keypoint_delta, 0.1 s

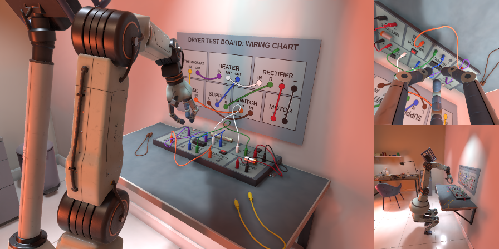R 4 335 922, 27 94 20, -77 9 63, 22, tips 0 -18 147, 16 10 147, -17 10 147. Base. Camera 505, 0 36 93, 100 -1 0

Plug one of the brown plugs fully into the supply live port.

R461511517501492534496497504t500499499i500500500m500500500 B500500500
